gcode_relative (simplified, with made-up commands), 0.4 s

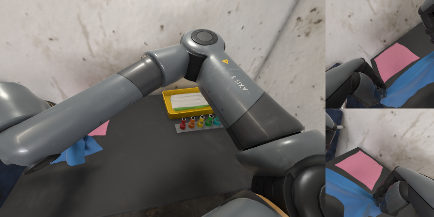R 453 132 988, 3 5 -100, 97 -23 1, 0, tips 14 39 121, 24 48 124, 6 54 123, -13 47 121. L 491 308 981, 0 -5 -100, -97 23 -1, 0, tips 17 -36 123, 24 -49 124, 6 -44 123, -13 -48 121. Base. Camera 127 -32 1311, 68 -28 -68, -38 -92 0

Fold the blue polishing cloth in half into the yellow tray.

T1 G91 G1 X-0.2 Y-0.9 Z0.2
T2 G91 G1 X0.5 Y0.2 Z0.4
